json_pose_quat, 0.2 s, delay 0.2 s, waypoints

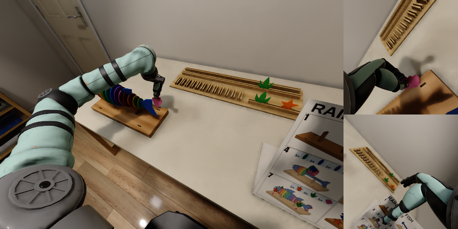R 422 -59 1177, 0 0 -100, 100 0 0, 81, tips 13 -11 103, 18 88 105, 3 89 106. L 545 377 846, -34 12 -93, -94 -11 33, 1, tips 13 -31 105, 18 -44 106, 4 -47 105. Base. Head 30 37. Camera 201 45 1252, 51 40 -76, 48 -87 -13
{"right": {"position": [0.422, -0.059, 1.177], "rotation": [0.002, -0.708, -0.706, -0.001], "gripper": 0.081, "thumb": [0.013, -0.011, 0.103], "index": [0.018, 0.088, 0.105], "middle": [0.003, 0.089, 0.106]}, "left": {"position": [0.545, 0.377, 0.846], "rotation": [0.073, 0.726, -0.663, -0.169], "gripper": 0.001, "thumb": [0.013, -0.031, 0.105], "index": [0.018, -0.044, 0.106], "middle": [0.004, -0.047, 0.105]}, "base": [0.000, 0.000, 0.000], "head": [0.523, 0.647]}

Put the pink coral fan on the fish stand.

{"right": {"rotation": [0.001, -0.708, -0.706, 0.000], "index": [0.018, 0.089, 0.104]}, "left": {"position": [0.533, 0.370, 0.839], "rotation": [0.079, 0.724, -0.664, -0.171], "thumb": [0.014, -0.038, 0.103], "index": [0.018, -0.043, 0.105], "middle": [0.004, -0.046, 0.105]}, "head": [0.514, 0.647]}
